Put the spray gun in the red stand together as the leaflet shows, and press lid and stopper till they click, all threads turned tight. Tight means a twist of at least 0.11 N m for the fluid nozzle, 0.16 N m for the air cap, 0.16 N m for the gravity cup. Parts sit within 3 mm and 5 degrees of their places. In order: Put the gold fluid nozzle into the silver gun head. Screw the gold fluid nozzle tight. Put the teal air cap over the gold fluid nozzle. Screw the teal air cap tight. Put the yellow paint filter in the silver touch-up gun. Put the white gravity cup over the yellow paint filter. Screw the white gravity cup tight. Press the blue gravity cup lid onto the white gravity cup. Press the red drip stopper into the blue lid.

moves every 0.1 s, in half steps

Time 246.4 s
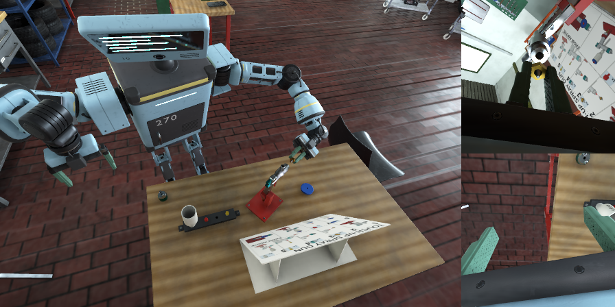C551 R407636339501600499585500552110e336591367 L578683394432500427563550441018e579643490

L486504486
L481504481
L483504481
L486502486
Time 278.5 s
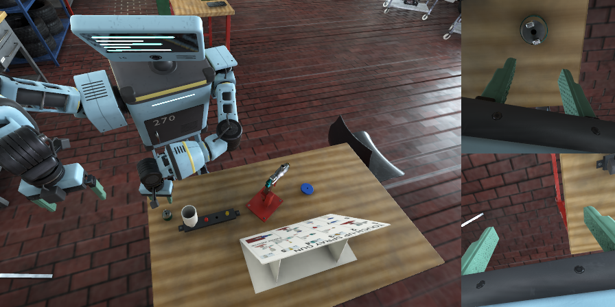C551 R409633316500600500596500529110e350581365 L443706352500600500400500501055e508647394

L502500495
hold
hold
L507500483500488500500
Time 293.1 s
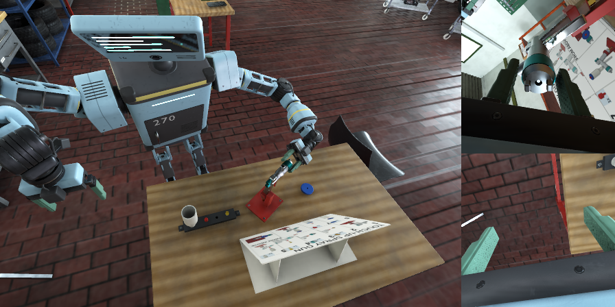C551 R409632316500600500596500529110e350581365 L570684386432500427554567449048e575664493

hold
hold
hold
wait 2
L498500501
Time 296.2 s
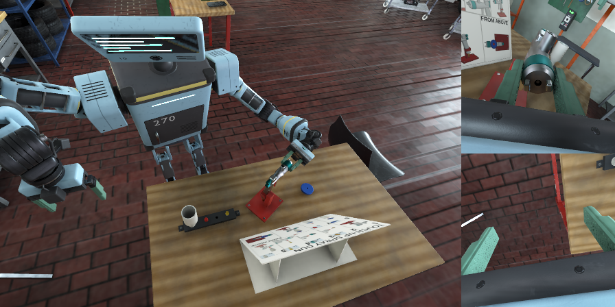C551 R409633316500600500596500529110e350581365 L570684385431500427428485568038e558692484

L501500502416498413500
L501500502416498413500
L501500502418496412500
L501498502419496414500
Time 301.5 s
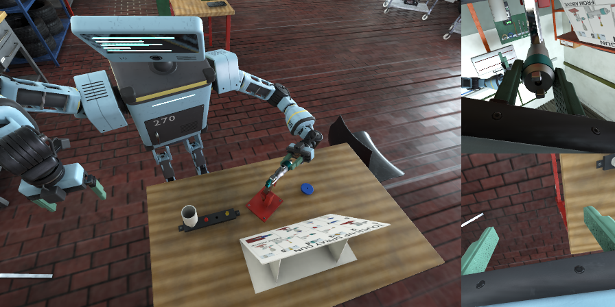C551 R409633316500600500596500529110e350581365 L570684385431500427564452440038e571672492

L500498500421498413500
L500498500419498414500
L500498500419498414500
L500498500418498412500
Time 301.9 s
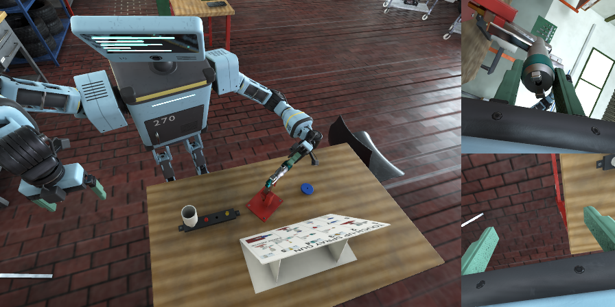C551 R409633316500600500596500529110e350581365 L570684385431500427513402487038e567680491

L500498500419498414500
L500498500417498415500
L500498500419498414500
L501498502418498412500
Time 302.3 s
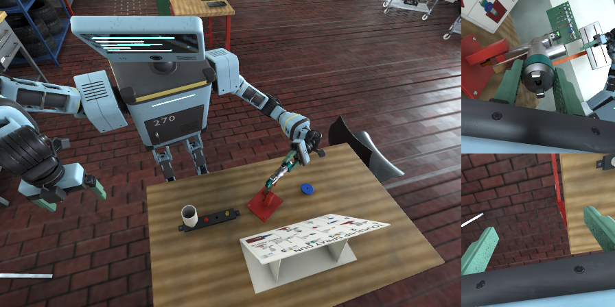C551 R409632316500600500596500529110e350581365 L570684385431500427459417538038e562687487

L501498502419498414500
L501498502419498414500
L501498502419498414500
L501498502419498414500
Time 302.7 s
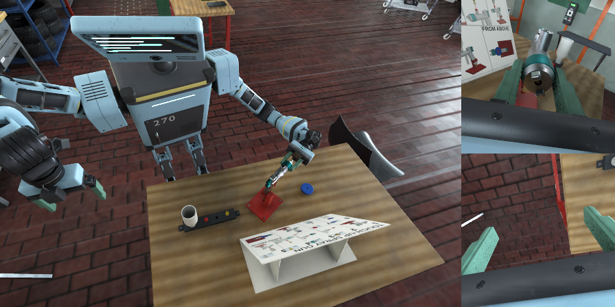C551 R409633316500600500596500529110e350581365 L570684385431500427427503569038e557694482

L501498502418498412500
L501498502419498414500
L501498502424498421500e478522474
L501498502451498450500
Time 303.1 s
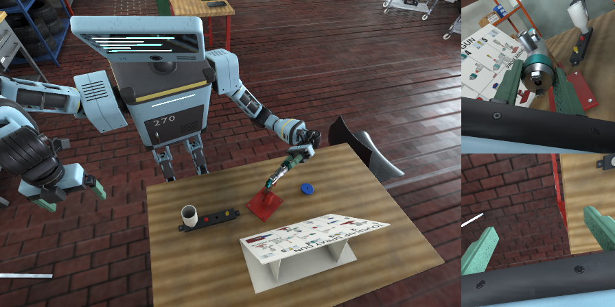C551 R409633316500600500596500529110e350581365 L570684385431501427455578543038e553698477

hold
hold
L501498502498500501500
hold
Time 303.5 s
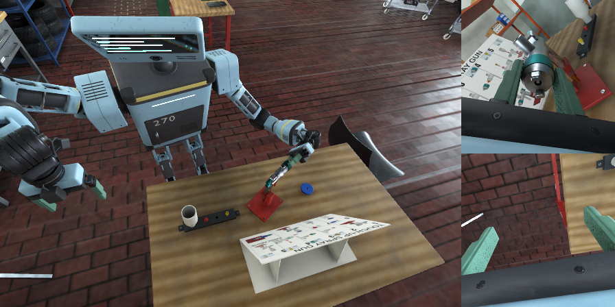C551 R409632316500600500596500529110e350581365 L570684385431500427462585537038e552699476

hold
L501498502501500502510
hold
hold
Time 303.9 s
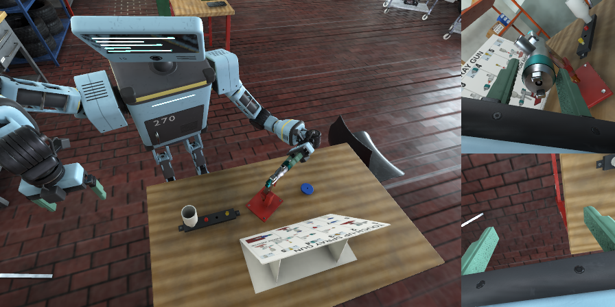C551 R409632316500600500596500529110e350581365 L570683385431500427462585536048e552699476

L500500500
L500500500505500507500
L499500498531500534500
L500500500560500564500
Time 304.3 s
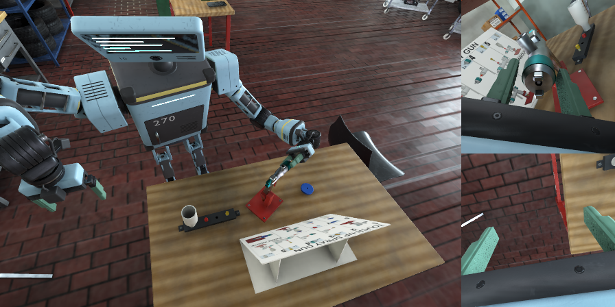C551 R409633316500600500596500529110e350581365 L570683385432500427448570549048e553698477

L500500500572500579500
L500502500575500582500
L500502500575502582500
L500500500575502582500
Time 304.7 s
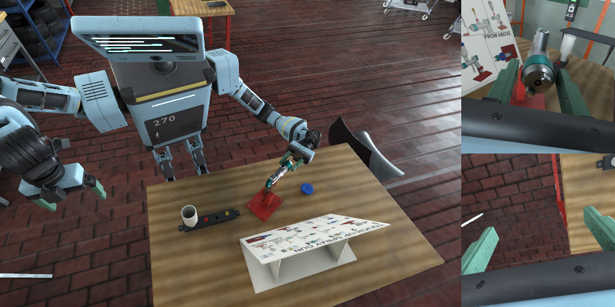C551 R409633316500600500596500529110e350581365 L570684385431500427427495569048e557694482

L500500500575500582500e515480520
L500500500575500582500
L498500501575502580500
L500500500575502582500
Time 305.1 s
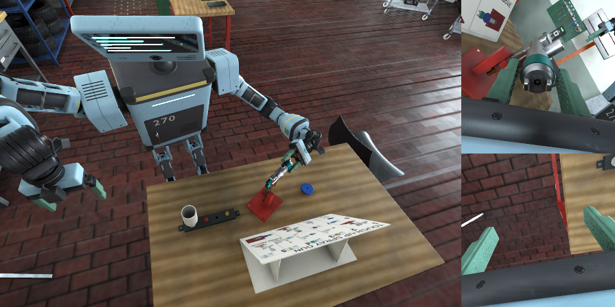C551 R409633316500600500596500529110e350581365 L570684385431500427455422543048e561689486

L500500500575500582500
L500500500576500579500
L500500500575502580500
L500500500575502582500
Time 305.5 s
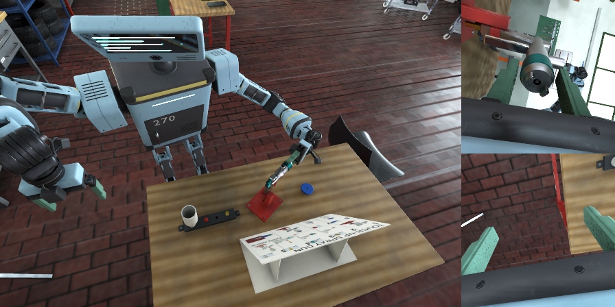C551 R409632316500600500596500529110e350581365 L570683385431500427504400497048e566681490

L500502500577500581500
L500498500575500580500
L500500500575502582500
L500500500575502582500
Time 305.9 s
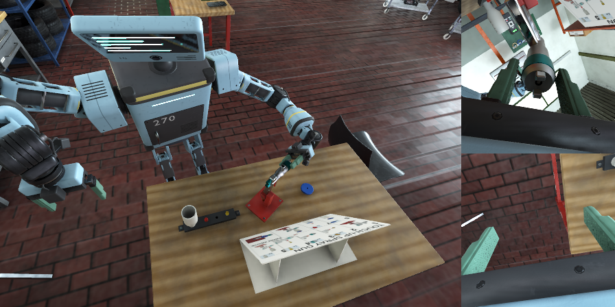C551 R409632316500600500596500529110e350581365 L570684385431500427561446443048e570674492

L500500500575500580500
L500500500571500575500
L501500502544502548500
L501500502514502516500
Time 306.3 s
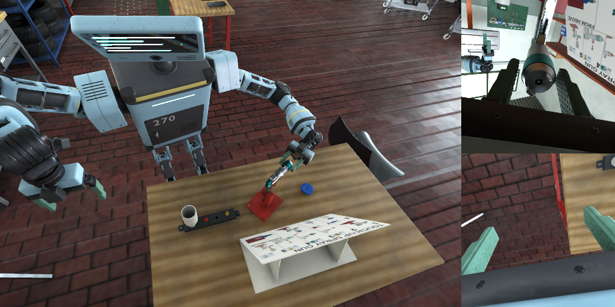C551 R409632316500600500596500529110e350581365 L570684385431500427573502432048e573668493

L500500500503500501500
hold
hold
L500500500500500500460
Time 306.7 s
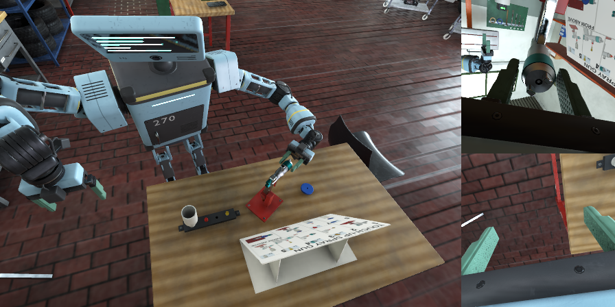C551 R409632316500600500596500529110e350581365 L570683385432500427573502432048e573668493

L500502500500500500460
L500502500500500500460
L498500501500500500490
L498500501494500494490
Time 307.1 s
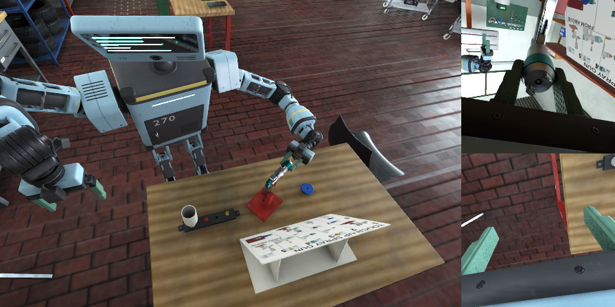C551 R409633316500600500596500529110e350581365 L570683385432500427573502432038e573668493

L498500501467500465490
L498500501439500435500e486532496
L500500500425500420500
L500500500423498419500
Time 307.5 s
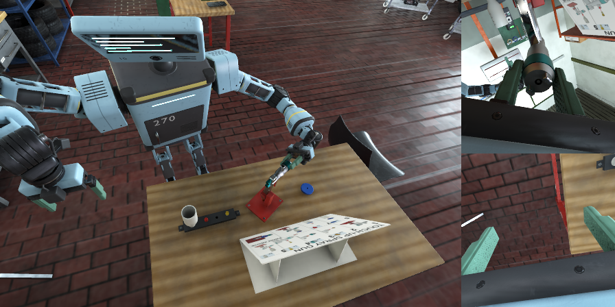C551 R409633316500600500596500529110e350581365 L570683385431500427559440445038e571673492

L500500500422498417500
L500500500422498417500
L500500500422498417500
L500498500423498419500
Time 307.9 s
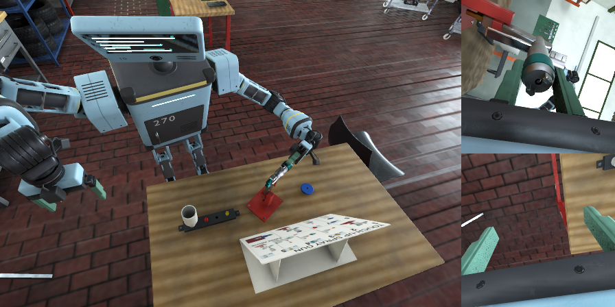C551 R409633316500600500596500529110e350581365 L569684385431500428506400495038e567681490

L500498500422496417500
L502498499423496419500
L502498499422498417500
L500498500422498417500
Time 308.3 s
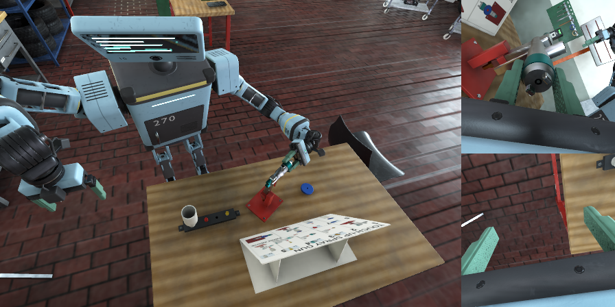C551 R409632316500600500596500529110e350581365 L569684385431500427455421542038e562688487

L500496500422498417500
L500496500422498417500
L500496500423498419500
L500496500423498419500
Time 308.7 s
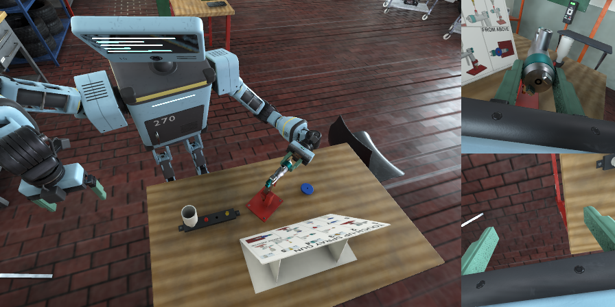C551 R409632316500600500596500529110e350581365 L569684385431501428428505569038e557693482

L500496500420498418500
L500496500424498421500
L501496502434498434500
L501496502448498448500
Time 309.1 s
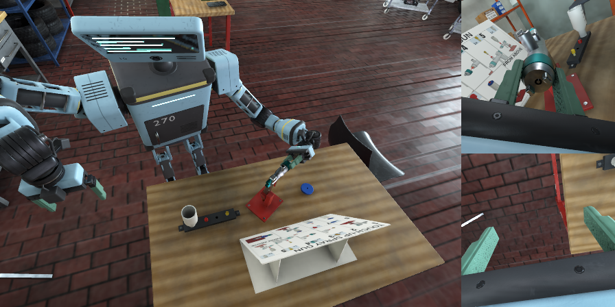C551 R409632316500600500596500529110e350581365 L570684385431501428449571549038e554697478

L501496502463498462500
L501496502474498475500
hold
L501498502494498496500
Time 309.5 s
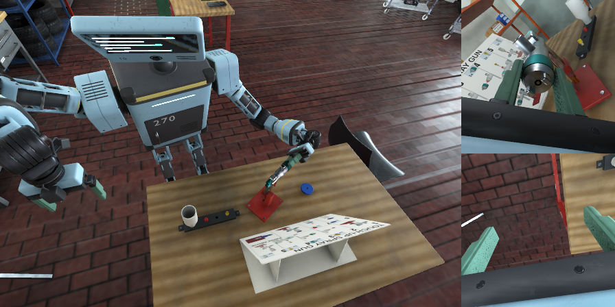C551 R409632316500600500596500529110e350581365 L569684385431500427461584538038e552698477

hold
hold
L500498500497500499515
hold
hold
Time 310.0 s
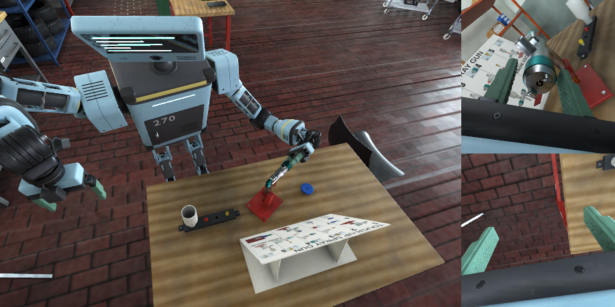C551 R409632316500600500596500529110e350581365 L569683385431500427461585537053e552698477

hold
L510502511
L528502531
L544492548506500500500
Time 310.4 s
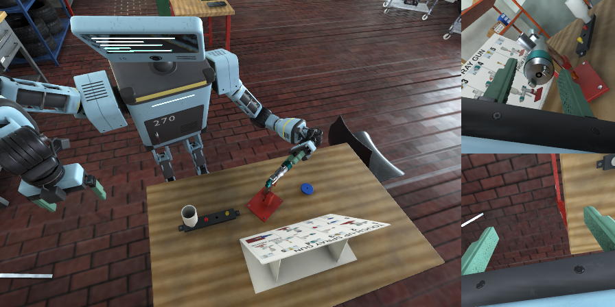C551 R409633316500600500596500529110e350581365 L572683388432500427461585536053e553698478

L554474557522500501500
L548444553535498503500e549448536
L526414533546496505500
L492406503551494506500
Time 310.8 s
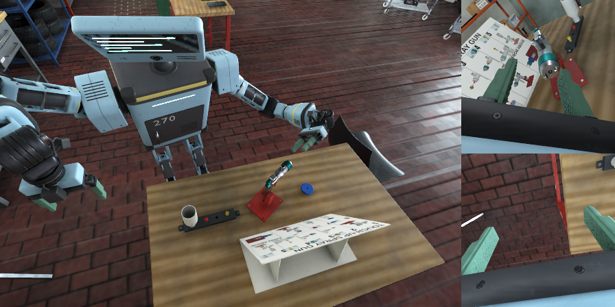C551 R409633316500600500596500529110e350581365 L582672398433516428459573555053e563687485

L458416472552490503500
L430444450552488503500
L415472439550486504500
L409494432548484504500e523464462
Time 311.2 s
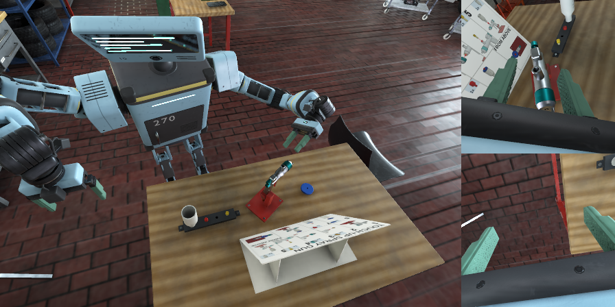C551 R409633316500600500596500529110e350581365 L569659389438542434452546575053e572673485

L406502431547480502500e518472443
L405506429547478501500e515476423
L405508429547476501500e509478404
L405506429546474499500e498478386
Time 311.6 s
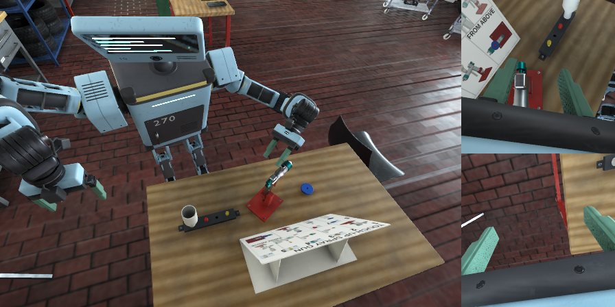C551 R409633316500600500596500529110e350581365 L546661372449567446437514577053e575667469

L406504431543472496500e486476376
L406506431543470496500
L409506432542470494500
L409512432540468492500
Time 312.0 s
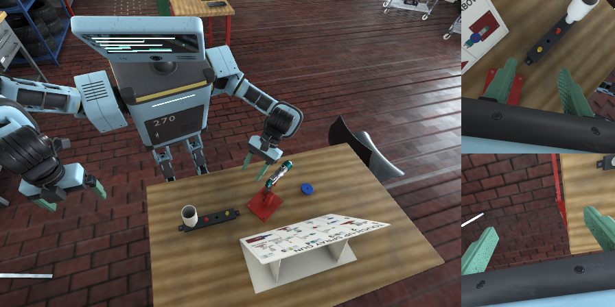C551 R409633316500600500596500529110e350581365 L526662357463584461422495562053e570661441

L409524434539466491500
L418546442537464489500e440468402
L435572453534462488500e444476426
L460596470533462486500
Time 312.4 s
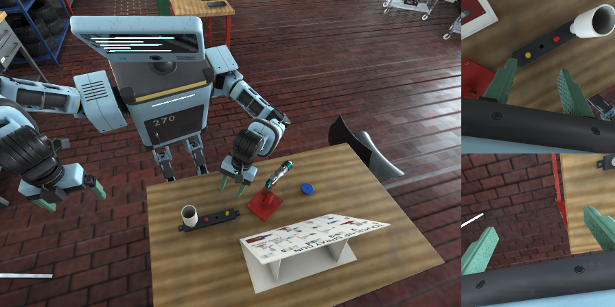C551 R409633316500600500596500529110e350581365 L511672347478594476409488540053e557655419

L480612486533462484500
L495618498530462483500
L503612503526464483500
L506594504518472485500
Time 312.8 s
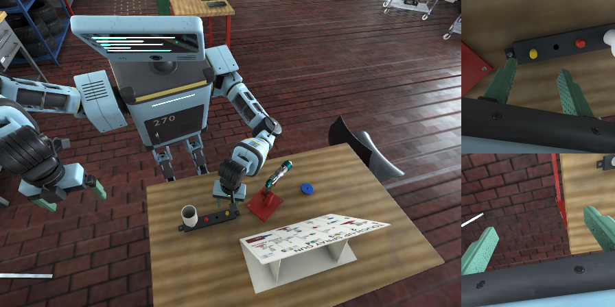C551 R409633316500600500596500529110e350581365 L509696345494600494401495510053e548660413

L503570503511482490500
L501542502506492494500
L501518502
hold
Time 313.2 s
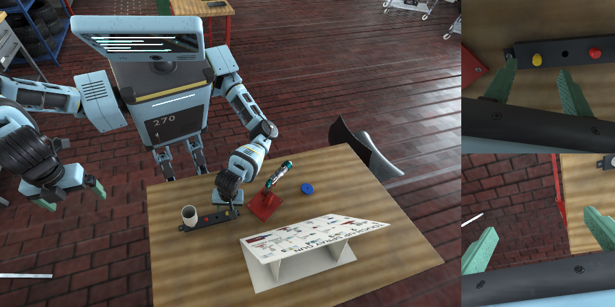C551 R409632316500600500596500529110e350581365 L509707346500600500400500502053e545663413

hold
L501512502498500501476
L501524502
L501532502
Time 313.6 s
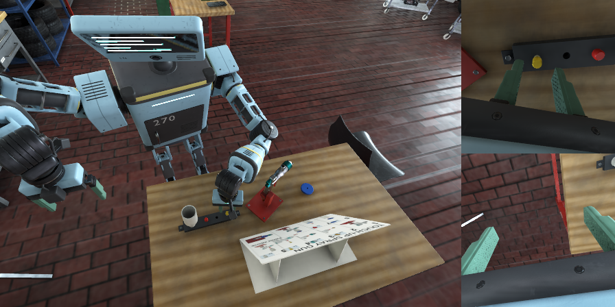C551 R409633316500600500596500529110e350581365 L509710346500600499400500502030e546665413

L502534499
L502530499
L500522500
hold
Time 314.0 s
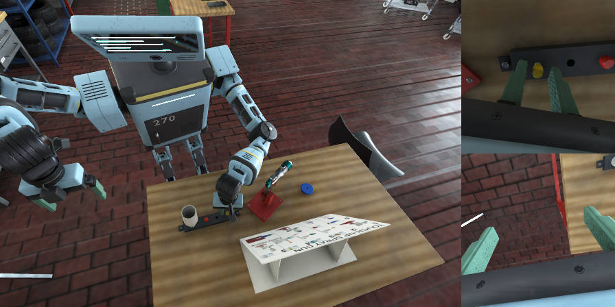C551 R409632316500600500596500529110e350581365 L509715346500600499400500502029e545667414

L500504500
hold
hold
L501500502500500500471
hold
